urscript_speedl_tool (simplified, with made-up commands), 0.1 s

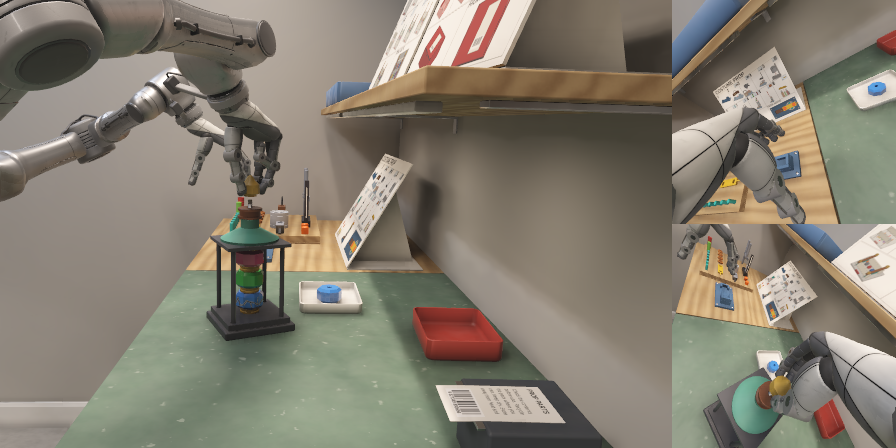R -142 112 958, 0 100 0, 59 0 81, 24, tips 15 29 134, 26 70 135, 7 69 135, -12 47 60. L -269 144 1322, 0 100 0, -92 0 -39, 104, tips 9 10 133, 25 -112 135, 6 -113 135, -11 -113 131. Base. Camera 360, 1 18 98, 100 -3 0

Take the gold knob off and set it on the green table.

right: speedl(in_tool([-0.019, -0.023, -0.092, 0.00, 0.00, 0.17]), a=5)
right: rq_move(232)
right: set_thumb([0.000, 0.000, 0.000])
right: set_index([0.000, 0.000, 0.000])
right: set_middle([-0.008, 0.010, 0.008])
right: set_ring([0.000, 0.000, 0.000])
left: speedl(in_tool([0.000, 0.000, 0.000, 0.00, 0.00, 0.00]), a=5)
left: rq_move(0)
left: set_thumb([0.000, 0.000, 0.000])
left: set_index([0.000, 0.000, 0.000])
left: set_middle([0.000, 0.000, 0.000])
left: set_ring([0.000, 0.000, 0.000])
set_base([0.000, 0.000, 0.00])
